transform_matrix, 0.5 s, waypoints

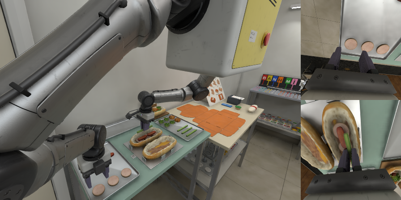R 329 9 83, 0 0 -100, 100 1 0, 9. L 191 345 73, 0 0 -100, 0 -100 0, 50. Camera -201 462 514, 69 -63 -35, -66 -75 4
right matrix: -0.008 1.000 0.002 0.329 1.000 0.008 -0.003 0.009 -0.003 0.002 -1.000 0.083; gripper: 0.009
left matrix: 1.000 0.004 -0.002 0.191 0.004 -1.000 0.000 0.345 -0.002 0.000 -1.000 0.073; gripper: 0.050

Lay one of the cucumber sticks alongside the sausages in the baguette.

right matrix: -0.008 1.000 0.003 0.328 1.000 0.008 -0.003 0.009 -0.003 0.003 -1.000 0.055; gripper: 0.008
left matrix: 1.000 0.002 -0.002 0.190 0.002 -1.000 0.000 0.344 -0.002 0.000 -1.000 0.023
